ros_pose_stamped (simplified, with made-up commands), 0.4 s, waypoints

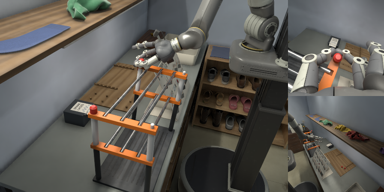R 566 308 347, 84 20 -50, 28 -96 9, 0, tips 0 -12 171, 30 99 174, 0 6 172, -30 99 174. Base. Camera 262 1267 820, 22 -81 -54, -95 -30 5
pose: {position: {x: 0.5659, y: 0.3075, z: 0.3472}, orientation: {x: -0.853, y: -0.145, z: -0.500, w: 0.035}}
gripper: {position: 0.0000}
thumb: {thumb_x: 0.0000, thumb_y: -0.0122, thumb_z: 0.1710}
index: {index_x: 0.0303, index_y: 0.0992, index_z: 0.1737}
middle: {middle_x: 0.0000, middle_y: 0.0058, middle_z: 0.1722}
ring: {ring_x: -0.0303, ring_y: 0.0994, ring_z: 0.1742}
base: {forward: 0.0000, left: 0.0000, turn_left: 0.000}

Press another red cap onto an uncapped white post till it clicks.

pose: {position: {x: 0.5664, y: 0.3076, z: 0.3405}, orientation: {x: -0.854, y: -0.146, z: -0.499, w: 0.034}}
thumb: {thumb_x: 0.0000, thumb_y: 0.0158, thumb_z: 0.1557}
index: {index_x: 0.0303, index_y: 0.0944, index_z: 0.1760}
middle: {middle_x: 0.0000, middle_y: -0.0349, middle_z: 0.1433}
ring: {ring_x: -0.0303, ring_y: 0.0943, ring_z: 0.1766}
